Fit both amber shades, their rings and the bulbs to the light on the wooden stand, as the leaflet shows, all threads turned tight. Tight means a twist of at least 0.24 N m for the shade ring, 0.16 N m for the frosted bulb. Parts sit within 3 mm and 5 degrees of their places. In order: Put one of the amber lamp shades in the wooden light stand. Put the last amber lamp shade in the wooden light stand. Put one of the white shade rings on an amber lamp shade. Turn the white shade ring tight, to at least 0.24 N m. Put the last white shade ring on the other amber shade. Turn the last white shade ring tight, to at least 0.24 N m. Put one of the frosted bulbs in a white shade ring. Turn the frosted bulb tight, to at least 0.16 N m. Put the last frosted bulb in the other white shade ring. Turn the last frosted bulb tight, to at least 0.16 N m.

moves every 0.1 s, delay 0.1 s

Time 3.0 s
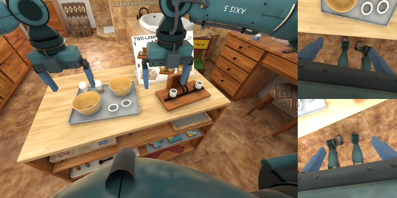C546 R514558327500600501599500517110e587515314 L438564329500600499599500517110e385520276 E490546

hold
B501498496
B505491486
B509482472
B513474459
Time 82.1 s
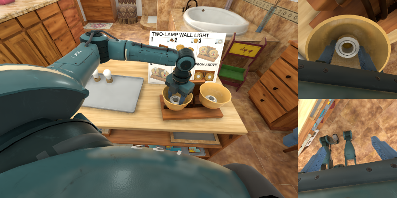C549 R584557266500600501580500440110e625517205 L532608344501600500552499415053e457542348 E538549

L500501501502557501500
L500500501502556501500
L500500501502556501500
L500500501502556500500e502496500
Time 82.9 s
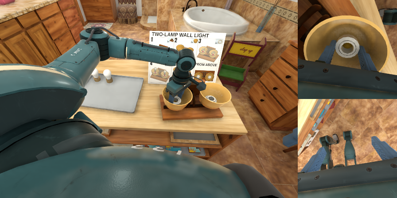C549 R584557266500600500580500440110e625517205 L532608344500600500412500452053e458541348 E538549

L500501500501556500500
L500501500501557500500
L500501500501556501500
L500501500500556501500e500495501
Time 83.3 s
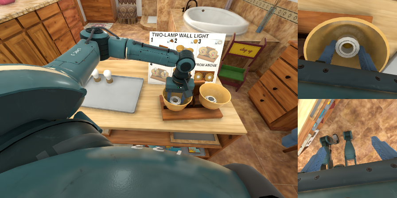C549 R584558266500600501580500440110e625517205 L532609344501600501405500530053e458541349 E538549

L500501500500556501500
L500501500501557502500
L500501500501557501500
L500501500501553501510
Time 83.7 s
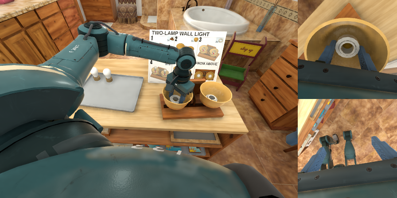C549 R584556266500600501580500440110e625516205 L532607344501600500456500590053e458538349 E538549

L500500500501533501509e502496500
L500500500500508501500
L500499501500478500500
L500501500500455500500
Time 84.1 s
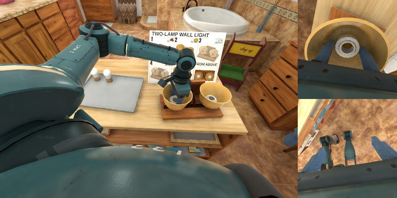C549 R584557266500600501580500440110e625517205 L532608344500600500472500596062e459538349 E538549

L500500500500445499500
L500500500500443499500e500500500
L499500500500443500500
L500500500499443500500
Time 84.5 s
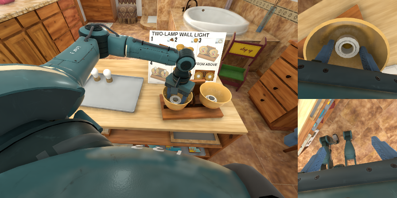C549 R584557266500600501580500440110e625517205 L532608345500600501411500546062e458539349 E538549

L500500500499443499500
L500500501500443499500e499501500
L500500500500443500500
L500500500500443500500
